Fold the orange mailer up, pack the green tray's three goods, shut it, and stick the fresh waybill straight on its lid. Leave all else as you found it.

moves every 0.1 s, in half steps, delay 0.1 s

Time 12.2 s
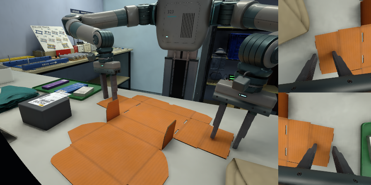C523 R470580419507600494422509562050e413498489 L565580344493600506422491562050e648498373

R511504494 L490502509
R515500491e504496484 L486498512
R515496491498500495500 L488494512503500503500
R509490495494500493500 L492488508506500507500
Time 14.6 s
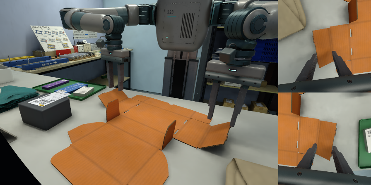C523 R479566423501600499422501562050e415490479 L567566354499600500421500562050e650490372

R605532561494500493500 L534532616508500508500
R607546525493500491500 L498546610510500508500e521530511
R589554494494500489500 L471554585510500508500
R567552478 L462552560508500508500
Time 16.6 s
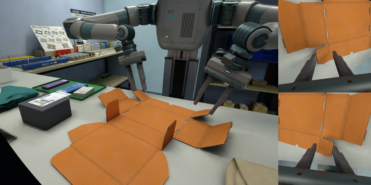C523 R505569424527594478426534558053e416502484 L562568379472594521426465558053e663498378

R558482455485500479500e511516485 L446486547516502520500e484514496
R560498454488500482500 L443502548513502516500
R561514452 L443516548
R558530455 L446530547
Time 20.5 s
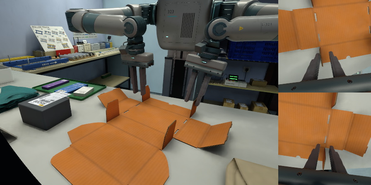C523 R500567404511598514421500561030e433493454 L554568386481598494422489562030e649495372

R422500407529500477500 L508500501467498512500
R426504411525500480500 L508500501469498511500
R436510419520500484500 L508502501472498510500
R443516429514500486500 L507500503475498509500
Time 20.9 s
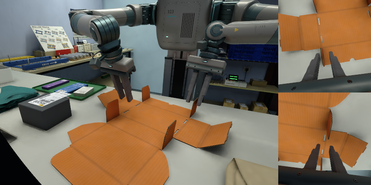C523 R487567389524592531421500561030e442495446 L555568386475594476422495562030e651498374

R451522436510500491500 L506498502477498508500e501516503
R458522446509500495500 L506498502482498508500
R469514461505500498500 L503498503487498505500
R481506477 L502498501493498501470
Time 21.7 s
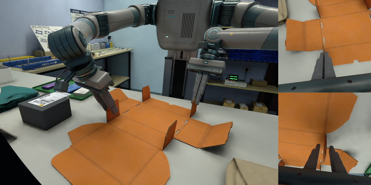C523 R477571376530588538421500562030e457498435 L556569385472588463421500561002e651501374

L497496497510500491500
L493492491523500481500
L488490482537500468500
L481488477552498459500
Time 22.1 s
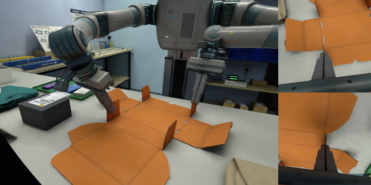C523 R477571376529588538421500562002e457498435 L556568385475591467421500562002e650499373

L477490473561498452500
L474492470565498449500
L474496470565498449500
L474502470561498452500
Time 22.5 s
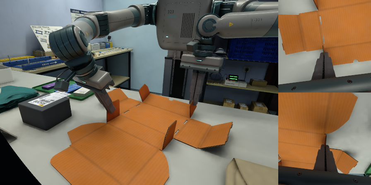C523 R477571375529588537421500562002e457497435 L552566380503600503422500562002e632491369

L477506473556498454500
L478510476553498457500e354520509
L480512481547500461500e355512516
L484514482542500466500e356508523
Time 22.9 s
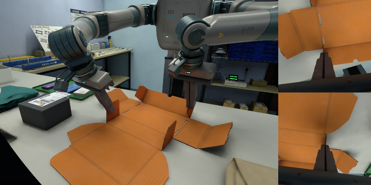C523 R477571375529588538421500562002e457497435 L548567375528589536421500562002e609493369

L486514486537500468500e357512532
L488514486533498473500e367518540
Le405510530
L498504499502500494500
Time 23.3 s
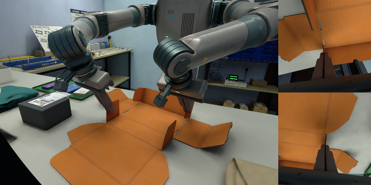C523 R477571375529588538421500562002e457497435 L546568372543571556421499561002e588495374

L506498507483500510500
L512494512470500520500
L515492515463498528500e604438467
L515492517464498529514
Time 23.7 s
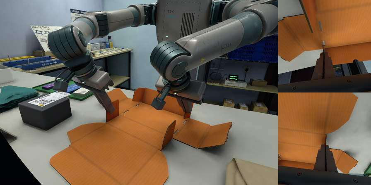C523 R477571376529588538421500562002e457497435 L546568373539578549421500562002e598487370

hold
L506498507487500510500
hold
R500498504 L503492503493500506500
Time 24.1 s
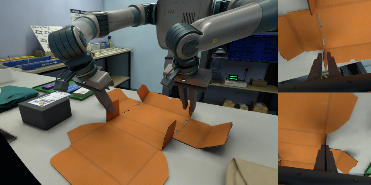C523 R477571375529588538421500562002e457497435 L548567374530587538421500562016e606482368

L506478507478500517500
L510462513461500531500
L519448523449500539500
L529440536447500543500
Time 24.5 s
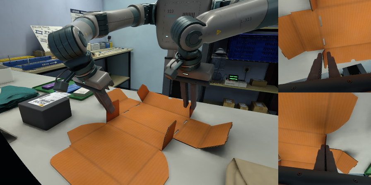C523 R477571375529588538421500562002e457497435 L549564375521594525421501562016e619475367

L531452545457500536500e609446508
L532472548470500526484
L525492539483500515500
L514498523
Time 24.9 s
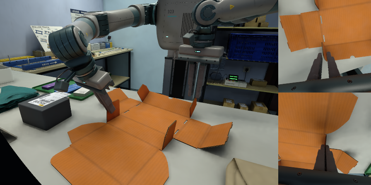C523 R477571376529588538421500562002e457498435 L554557382502600501421501561000e634468369

hold
hold
R500496504494500504500 L508508508
R503492508485500509500 L517520511
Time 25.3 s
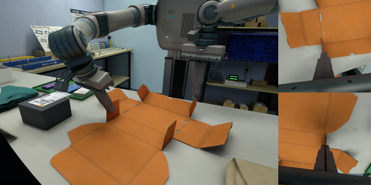C523 R477571376529588538421500562002e457498435 L555557383500600500421500561000e635468369

R506490511475500518500 L518524510
R509486515469500524500 L507518503
R512486518464500529500 L497510497
R514486523458500533500 L485504485
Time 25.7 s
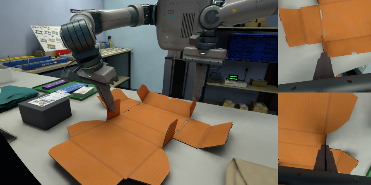C523 R478569377519595525421500562002e444494443 L557560384500600500421500561000e637470369

R517486527452500537500 L475502477
R519488527446498541500 L466504467
R522490531443498544500 L460508462
R525494534439498548500 L455514457
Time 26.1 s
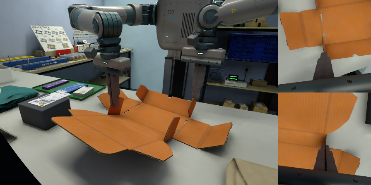C523 R481567380497600498422499562002e434488452 L553560380500600500421500561000e633470368

R528500537436498549500 L452518454
R528504537436498549500 L452524454e452516495
R528510537439498548500 L457530458e454520496
R527514535442498545500 L463532465e462518497
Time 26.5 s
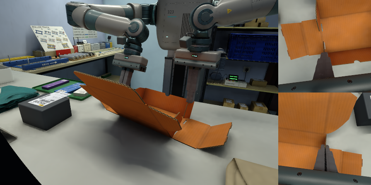C523 R485566386469587461422500562002e434489451 L545562372500600500421500561000e626472368

R526516530448498541500e560550449 L477530477
R523516527455498535500e572532441 L488524488
R519516521464500529500e573510439
R516516518474500522500e567506448
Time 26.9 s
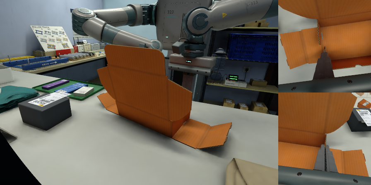C523 R488568390452563439421500562002e442495445 L541564368501600500421500561000e623473367

R512516512483500515500e555504460
R511514509490498509500e539502473 L500500500
Re521498485 L501466503
L515446491503500508500
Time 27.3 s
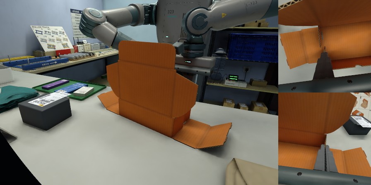C523 R489569392445547431422500562002e453496437 L541564368501600500421501562000e622473368

R504510506500498500500 L545450460513500521500
R504510506 L577474428524500531500
L600496405531500539500
L606508397533500542500
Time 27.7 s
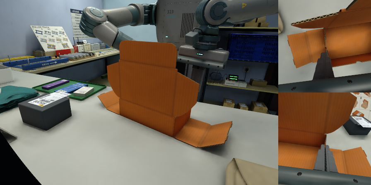C523 R490569392446547430421501561002e453495437 L549558361490599508422487561000e641475369

L606520395531500541500
L598538400526498537500e580564527
L583568415519498527500
L561580436512500518500
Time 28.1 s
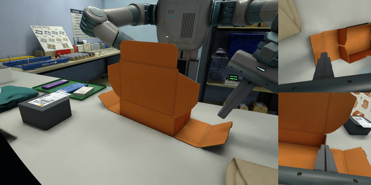C523 R490569392446547430421500561002e453495437 L564561346471593524427462557000e656483373

L536564465
L514534486500500504500
hold
hold
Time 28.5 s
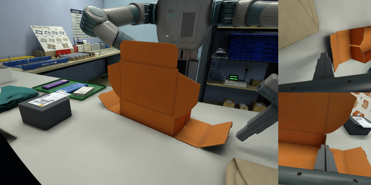C523 R490569392446547430421500561002e454495437 L572572338463588529430453554000e658491375

hold
hold
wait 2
L498496499
hold
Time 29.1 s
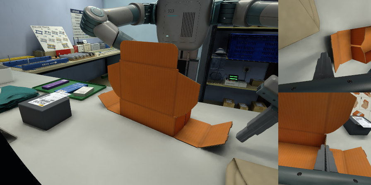C523 R490569392446547430421500561002e454495437 L572572338463588528430453554000e658491375

hold
hold
R500504504e506498496 L491520511
R500500504e508486492 L480538522
L466538536
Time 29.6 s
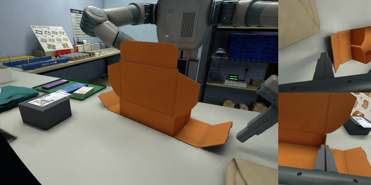C523 R490569392446547430421500561002e454494436 L571573338463588528430453554000e657492375

R499498502 L452518543
L449484544500500500500
L453452541
L454426537
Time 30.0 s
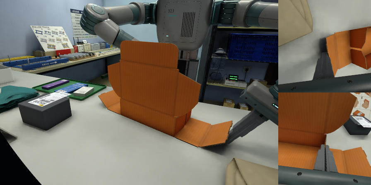C523 R490569392446548431421500561002e454493436 L564576344463588528430453554000e655493374

R497500501 L450412542499500497500e481452488
L437408552496500494500e471448486
L421414565495500491500e453448483
R497500501499500502500 L403432577493500491500e435456480
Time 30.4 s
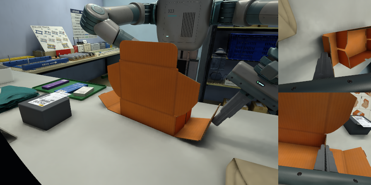C523 R490569392446548431421501561002e454493436 L557564350464589527429455555000e654487373

L396458583493500491500e419464477
L396490585495500491500
L405514578496500494500
L428532559
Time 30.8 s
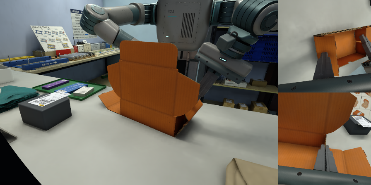C523 R490569392446548431421500561002e454493436 L539556364470592523427462556000e639480369

L456542538
L482546518498500499500
L500546506497502497500
L510544496489502485500
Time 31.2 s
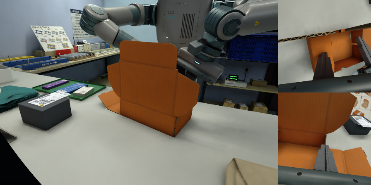C523 R490569392446548431421500561002e454493436 L532562369471593522426463557000e634483368

L516542492481500473500
L518536488473500465500e431468495
L521526485470500462500
L523516481471500464500
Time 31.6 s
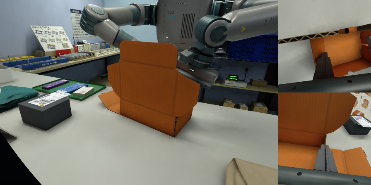C523 R490569392446548431421500561002e454493436 L534569368484598513423480560000e625479367

L525512480474500468500
L528512479481500477500
L527516481
L526518485
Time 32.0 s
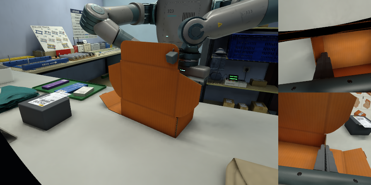C523 R491569392448548429420500559002e455493435 L536571366499600500421499562000e618476367

L522522489
L518528492
L513532495
L512534496
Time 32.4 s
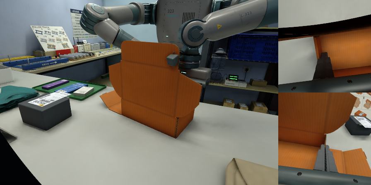C523 R491569392448548429420500559002e454493436 L538573365500600499421500562000e618477367

L510532496
L510532496
L510528496
hold
